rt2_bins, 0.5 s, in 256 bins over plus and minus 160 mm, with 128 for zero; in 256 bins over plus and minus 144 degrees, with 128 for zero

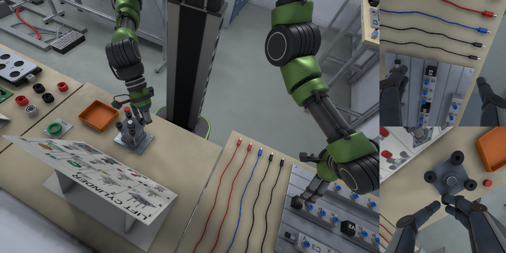R 447 17 137, -1 -1 -100, -56 -83 1, 7, tips 0 -13 146, 12 12 146, -12 11 146. L 442 594 139, 0 0 -100, -100 0 0, 126, tips 0 75 145, 12 -74 147, -12 -74 147. Base. Camera 807 267 726, -56 -12 -82, -35 93 10

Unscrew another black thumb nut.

0 126 127 126 128 128 184 239 128 128 128 128 128 128 128 129 128 128 128 128 128 128 128 0 128 128 128 128 128 128 128 128 128 128 128 128
